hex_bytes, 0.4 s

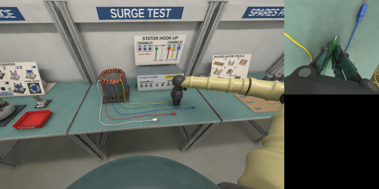R 289 603 539, 17 99 2, 11 0 -99, 13. Camera 628, 0 68 73, 100 0 0

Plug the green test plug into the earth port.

7577375EC8BF81639DFFF
